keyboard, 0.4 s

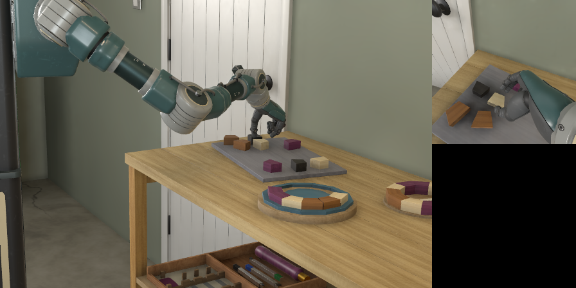R 149 503 2059, -18 92 35, 89 0 46, 41, tips 15 19 124, 24 75 126, 7 75 125, -10 40 66, -22 39 59. Base. Camera 565, 0 25 97, 100 -2 0

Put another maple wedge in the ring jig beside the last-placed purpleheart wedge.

> a3 f19 w5 x7 index 0 0 -1 middle -1 0 0 ring 0 0 1
